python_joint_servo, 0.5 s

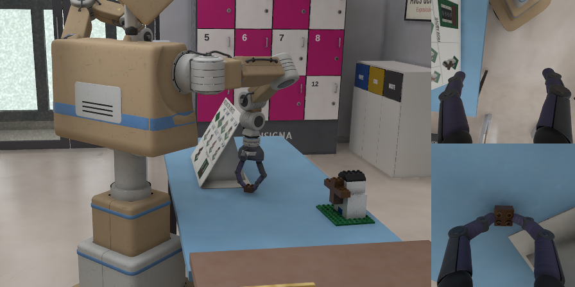R joints 93 16 -125 89 -55 2 62, 395 -191 31, 0 1 -100, -19 98 1, 24, tips 0 -20 145, 0 21 146. L joints 139 35 -116 128 -69 32 150, 309 240 295, 0 0 -100, -86 50 0, 126, tips 0 75 146, 0 -73 147. Torso joints 485. Base. Camera -1112 -1139 629, 78 57 -24, 59 -81 1
right.servo_j([1.621, 0.285, -2.181, 1.561, -0.961, 0.028, 1.085])
right.gripper.move(0.024)
right.move_thumb(0.000, -0.020, 0.145)
right.move_index(0.000, 0.021, 0.146)
left.servo_j([2.423, 0.604, -2.017, 2.235, -1.205, 0.552, 2.625])
left.gripper.move(0.126)
left.move_thumb(0.000, 0.075, 0.146)
left.move_index(0.000, -0.073, 0.147)
torso.move(0.485)
base.move(0.000, 0.000, 0.000)

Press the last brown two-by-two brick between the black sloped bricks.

right.servo_j([1.822, 0.536, -2.185, 1.718, -1.055, 0.123, 1.175])
right.gripper.move(0.009)
right.move_thumb(0.000, 0.011, 0.129)
right.move_index(0.000, -0.025, 0.118)
left.servo_j([2.418, 0.603, -2.019, 2.237, -1.202, 0.545, 2.627])
torso.move(0.487)
